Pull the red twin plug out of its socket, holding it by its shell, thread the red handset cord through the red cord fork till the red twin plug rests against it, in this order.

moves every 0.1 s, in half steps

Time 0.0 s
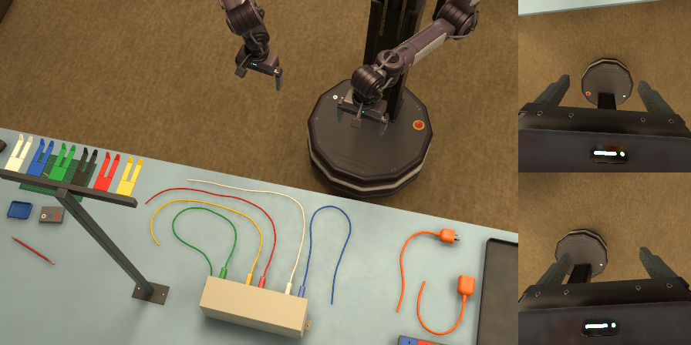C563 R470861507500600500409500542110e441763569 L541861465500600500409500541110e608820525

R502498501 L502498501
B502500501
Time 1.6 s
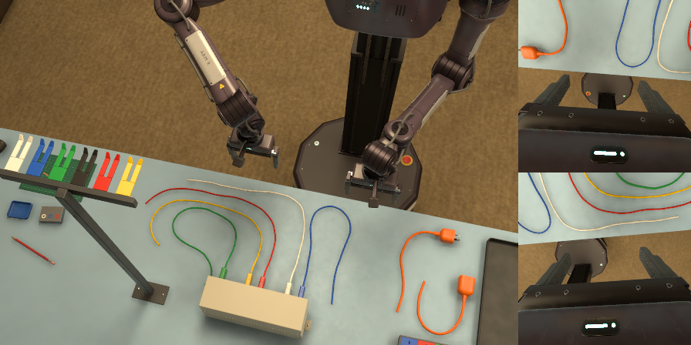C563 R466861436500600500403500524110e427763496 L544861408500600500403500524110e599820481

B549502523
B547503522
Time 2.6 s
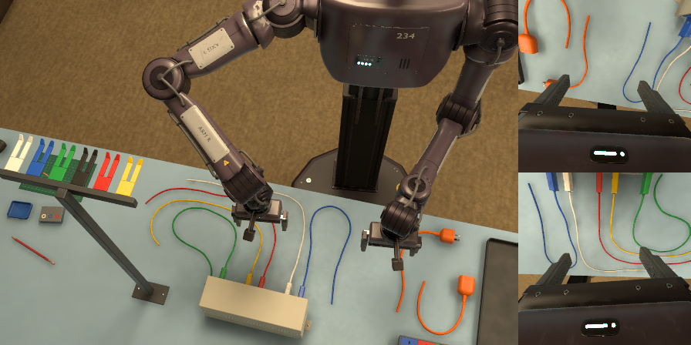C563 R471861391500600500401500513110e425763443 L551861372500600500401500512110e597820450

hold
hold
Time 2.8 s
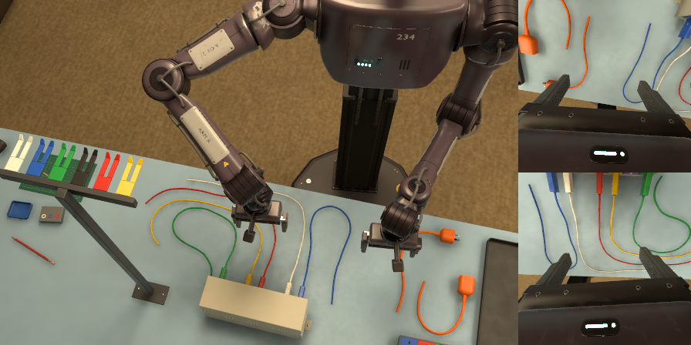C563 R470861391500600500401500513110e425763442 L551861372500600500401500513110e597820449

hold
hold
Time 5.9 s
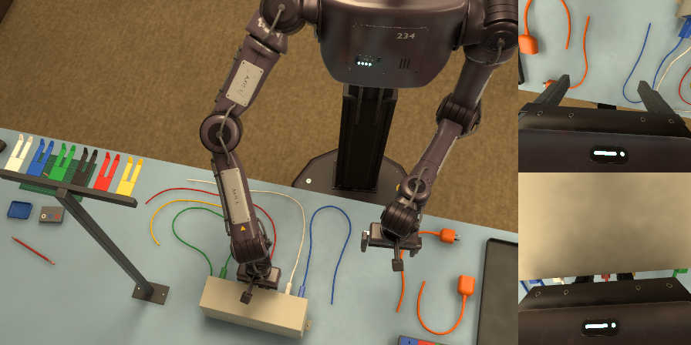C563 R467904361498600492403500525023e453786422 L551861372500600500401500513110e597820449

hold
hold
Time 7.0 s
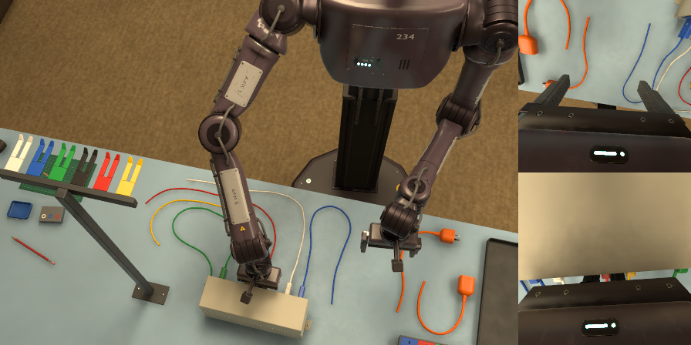C563 R467904361498600492403500525013e453786422 L551861372500600500401500513110e597820449

R506494513
R508494521
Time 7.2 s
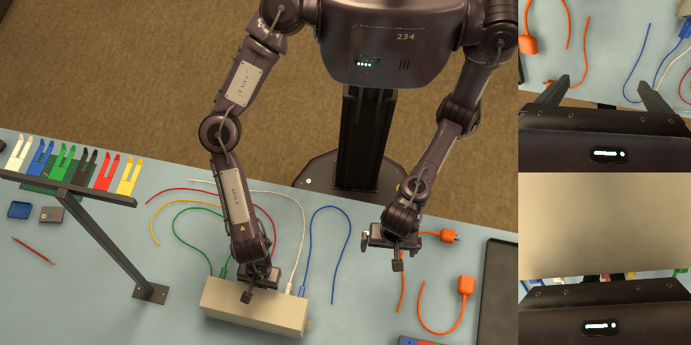C563 R467904361498600492403500525013e452786423 L551861372500600500401500513110e597820449

R511494531
R514494545
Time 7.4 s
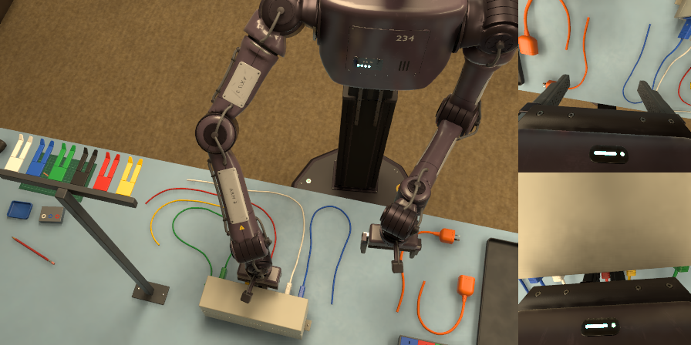C563 R467904362497600491403500526013e450786424 L550861371500600500401500512110e597821449

R518494554
R517494558
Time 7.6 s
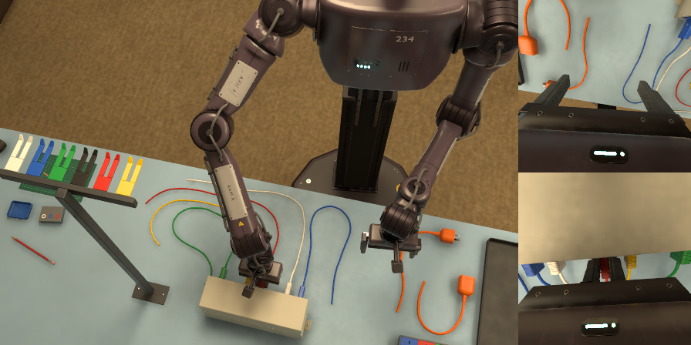C563 R468904367497600492403500526013e447785426 L551861372500600500401500513110e598821450

R514494545500500500500e486496510
R508498529
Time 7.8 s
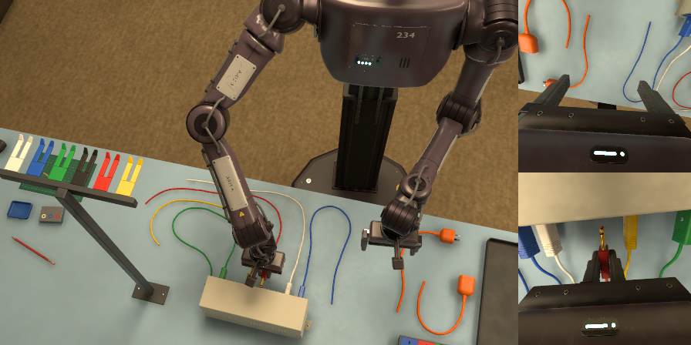C563 R470903373497600491403500526013e445785429 L551860373500600500401500513110e597820450

R504502512
hold
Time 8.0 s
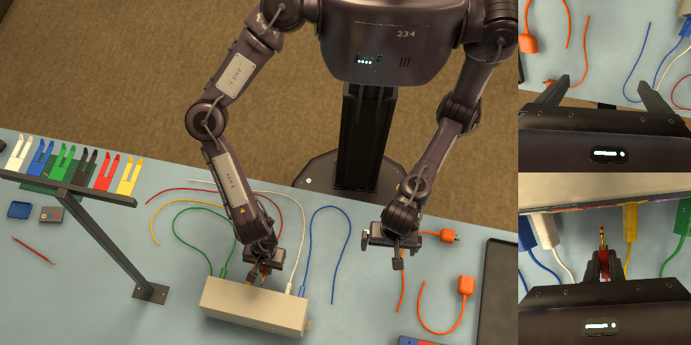C563 R470904374498600491403500526013e444785429 L551861373500600500401500513110e597820449

hold
hold
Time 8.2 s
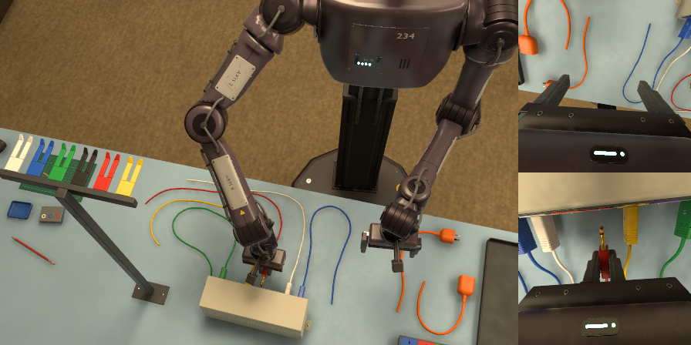C563 R470904373498600492403500526013e444785429 L551861372500600500401500513110e597820449

hold
hold
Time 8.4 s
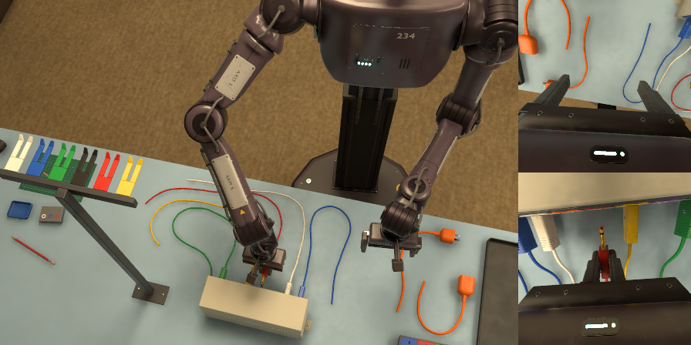C563 R470904374498600492403500526013e444785429 L551860372500600500401500513110e597820449

hold
R500468507492500502500
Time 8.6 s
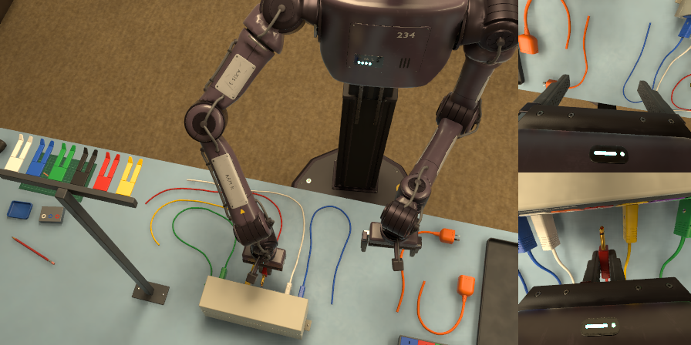C563 R470904374498600492403500526013e444785429 L551860373500600500401500513110e597820449

R499436513483500504500
R491410518477500507500
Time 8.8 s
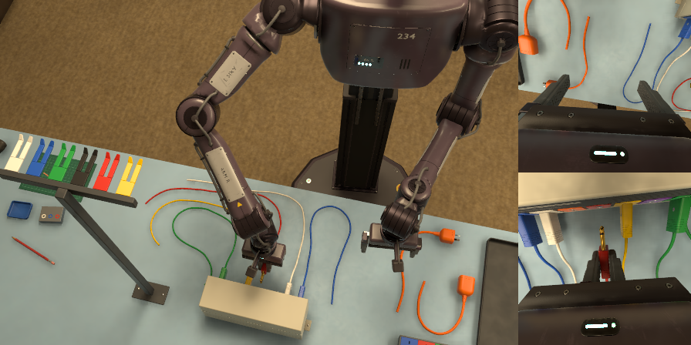C563 R470899375496599487403500526013e438781434 L551861372500600500401500513110e597820449

R484398521471500508500e433442557
R477390521470500507500
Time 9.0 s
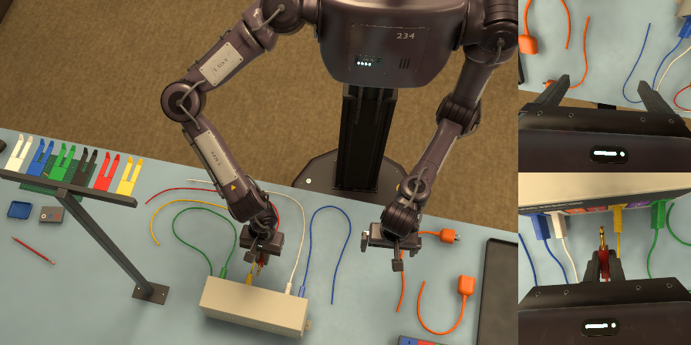C563 R468886377493597475403500526013e430775440 L551860372500600500401500513110e597820449

R473392521471500508500
R469392518471498508500
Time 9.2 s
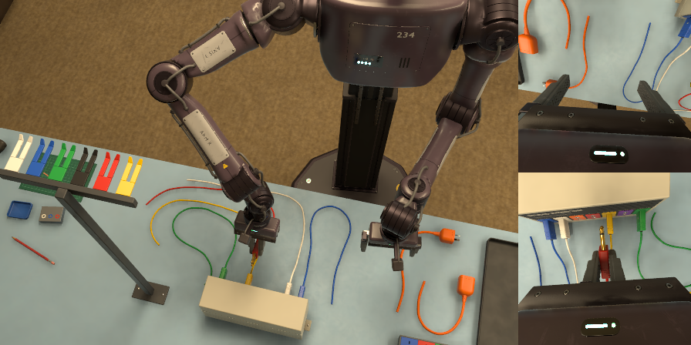C563 R465874379491593465403500526013e424768449 L551861373500600500401500513110e597820449

R466392516471498508500
R463392517471500508500
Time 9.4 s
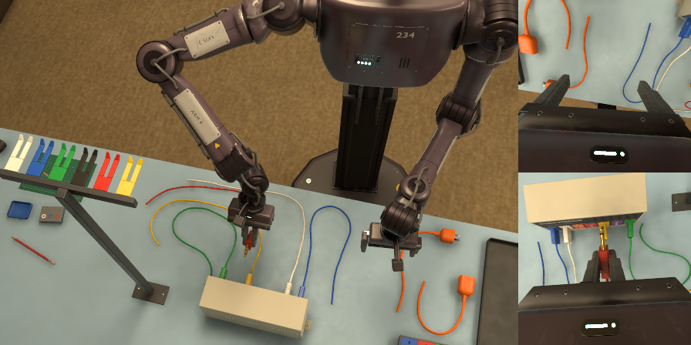C563 R461863381488589455403500525013e419762459 L551861372500600500401500513110e597820449

R463392517469500509500
R462392516469500509500
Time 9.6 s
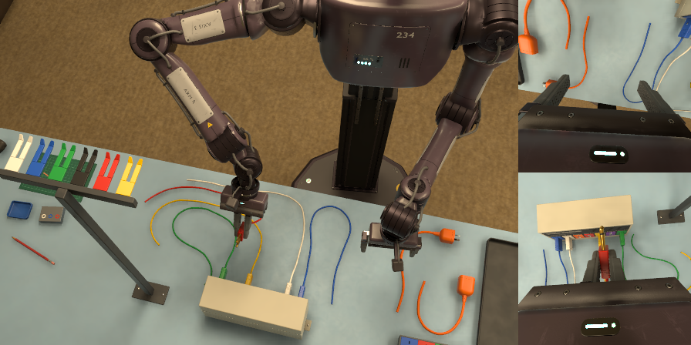C563 R457851383486583445403500525013e417755469 L551861372500600500401500513110e597820449

R459392517470500507500
R460392515471500508500
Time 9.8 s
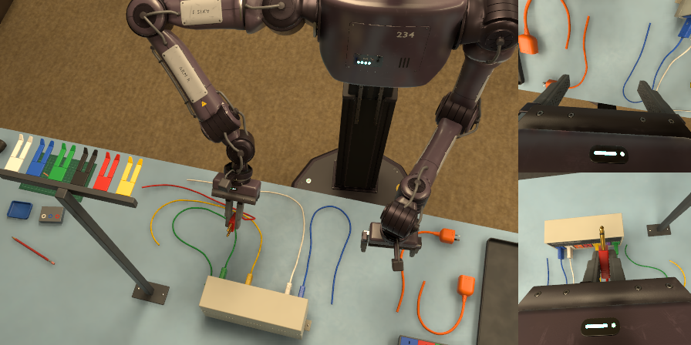C563 R452839385484576437403500525013e416748480 L551861372500600500401500513110e597820449

R460390515470500510500e517446596
R458390514469498509500
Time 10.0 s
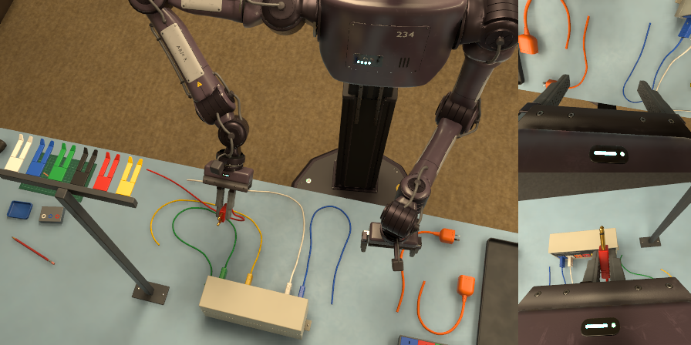C563 R449831386482570431403500525013e418742491 L551861372500600500401500513110e597820449

R458390514469498509500
R457390515469500509500
